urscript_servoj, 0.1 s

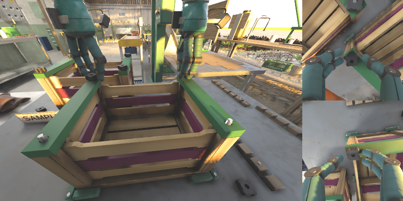R joints 92 32 -68 81 -95 92 55, 504 -24 191, 0 0 -100, -98 -21 0, 40, tips 0 -29 146, 12 28 147, -12 28 146. L joints 99 71 -91 113 -84 74 -56, 435 222 191, 0 0 -100, -45 -89 0, 40, tips 0 29 146, 12 -28 147, -12 -28 147. Torso joints 470. Base. Head 10 36. Camera 194 16 296, 79 14 -59, 18 -98 0
servoj([1.6056, 0.5670, -1.1895, 1.4117, -1.6567, 1.6053, 0.9529]) # right
rq_move(174) # right
set_thumb([0.000, -0.029, 0.146]) # right
set_index([0.012, 0.028, 0.147]) # right
set_middle([-0.012, 0.028, 0.146]) # right
servoj([1.7322, 1.2410, -1.5798, 1.9648, -1.4609, 1.2838, -0.9784]) # left
rq_move(175) # left
set_thumb([0.000, 0.029, 0.146]) # left
set_index([0.012, -0.028, 0.147]) # left
set_middle([-0.012, -0.028, 0.147]) # left
set_torso([0.470])
set_base([0.000, 0.000, 0.0000])
set_head([0.1798, 0.6337])

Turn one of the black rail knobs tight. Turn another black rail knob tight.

servoj([1.6063, 0.5750, -1.2046, 1.4254, -1.6487, 1.5918, 0.4687]) # right
rq_move(173) # right
set_thumb([0.000, -0.029, 0.145]) # right
set_index([0.012, 0.029, 0.147]) # right
set_middle([-0.012, 0.027, 0.147]) # right
servoj([1.7367, 1.2420, -1.5977, 1.9553, -1.4570, 1.2750, -0.5041]) # left
rq_move(176) # left
set_thumb([0.000, 0.029, 0.145]) # left
set_torso([0.471])
